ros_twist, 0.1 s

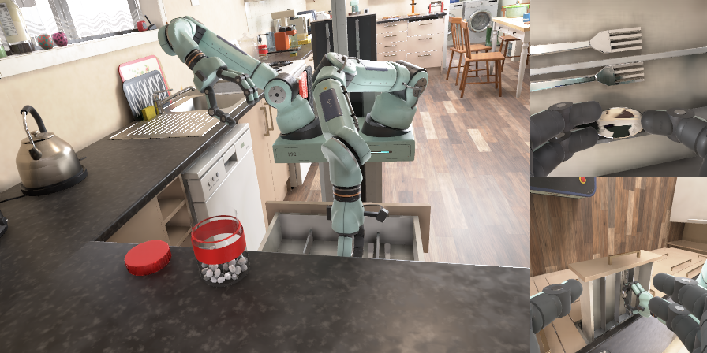R 466 -243 358, 13 64 -76, 2 76 65, 78, tips 0 -53 177, 15 49 178, -15 47 178. L 763 79 45, 12 -1 -99, 99 -6 12, 41, tips 0 34 159, 15 -26 158, -15 -33 161. Camera 1467 162 622, -86 -31 -41, -28 95 -14

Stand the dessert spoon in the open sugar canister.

right_twist: {linear: {x: 0.001, y: -0.005, z: -0.002}, angular: {x: 0.00, y: 0.00, z: 0.00}}
right_gripper: {position: 0.061}
right_thumb: {thumb_x: 0.000, thumb_y: 0.031, thumb_z: 0.000}
right_index: {index_x: 0.000, index_y: -0.034, index_z: 0.000}
right_middle: {middle_x: 0.000, middle_y: -0.028, middle_z: 0.000}
left_twist: {linear: {x: -0.017, y: 0.001, z: 0.169}, angular: {x: 0.06, y: -0.20, z: 0.01}}
left_gripper: {position: 0.026}
left_thumb: {thumb_x: 0.000, thumb_y: 0.000, thumb_z: 0.000}
left_index: {index_x: 0.000, index_y: 0.000, index_z: 0.000}
left_middle: {middle_x: 0.000, middle_y: 0.000, middle_z: 0.000}
